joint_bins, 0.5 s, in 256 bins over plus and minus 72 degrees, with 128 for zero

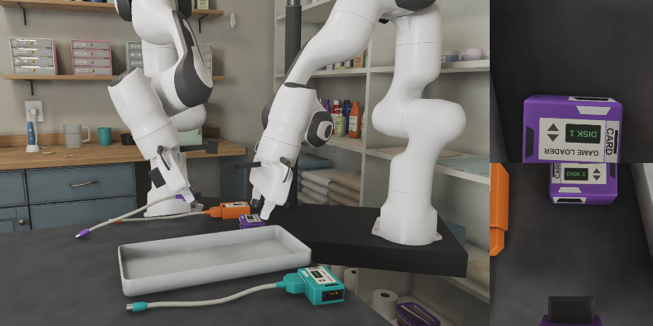R joints 47 -8 -24 152 36 42 -119, 417 -154 90, -17 41 -89, 92 39 0, 35. L joints 46 3 7 152 24 8 -37, 367 -4 54, 13 -28 -95, -91 -41 -1, 76. Camera 1213 163 322, -96 -23 -19, -23 97 0

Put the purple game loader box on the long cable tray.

125 129 127 116 120 141 130 82 152 127 99 128 63 130 227 232
